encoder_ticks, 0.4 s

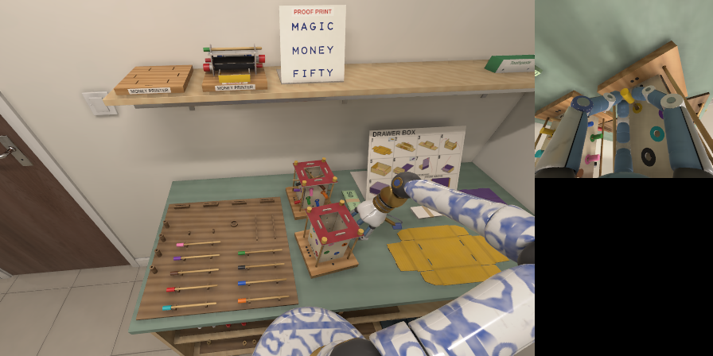R joints 77 63 69 102 -43 59 -123, 476 -156 882, 6 37 -93, -61 75 25, 11, tips 0 -12 145, 19 10 146, -7 3 145. Torso joints 533. Base. Head -2 43. Camera 23 148 1563, 73 -2 -68, -3 -100 0
2930,2768,2835,3211,1563,2717,646,11,0,-12,145,19,10,146,-7,3,145,533,0,0,2048,2029,2539

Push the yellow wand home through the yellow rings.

2931,2769,2835,3208,1563,2719,643,29,0,-21,146,22,13,146,-18,10,147,533,0,0,2048,2028,2539
